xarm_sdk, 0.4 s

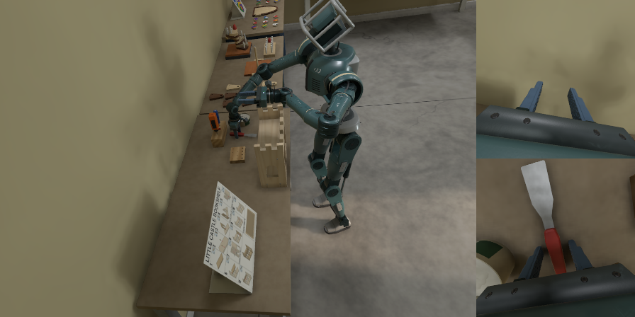R 568 -225 14, 0 0 -100, 43 90 0, 50. L 522 149 522, 97 -25 6, -25 -97 0, 50. Base. Camera 602 1486 1386, 0 -73 -68, -97 16 -17
right.set_servo_cartesian([567.5, -224.6, 14.1, 179.9, 0.0, 154.6])
right.set_gripper_position(389)
left.set_servo_cartesian([521.5, 148.6, 522.2, 2.9, -86.6, 162.6])
left.set_gripper_position(386)
base.move(0.0, 0.0, 0.0)

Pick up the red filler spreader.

right.set_servo_cartesian([567.9, -225.0, 14.5, 179.9, 0.1, 154.6])
right.set_gripper_position(79)
left.set_servo_cartesian([521.4, 148.8, 522.1, 3.0, -86.6, 162.5])
base.move(0.0, 0.1, 0.0)
